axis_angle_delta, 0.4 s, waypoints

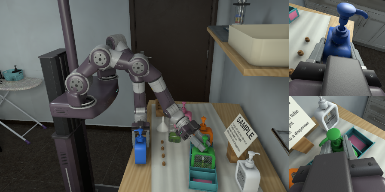R 630 -235 145, 70 -52 -50, -59 -80 0, 31. L 331 -179 89, 16 -92 -34, -99 -17 -1, 58. Base. Camera 518 -1069 742, -16 90 -40, 99 17 -3

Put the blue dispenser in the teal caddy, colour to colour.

right position: 0.0 0.1 -0.2; rotation: -0.03 0.97 -0.25 0.2; gripper: 5.0
left position: 0.0 0.0 -0.1; rotation: 0.67 0.56 0.49 0.2; gripper: 4.8
base: 0.1 0.0 0.0
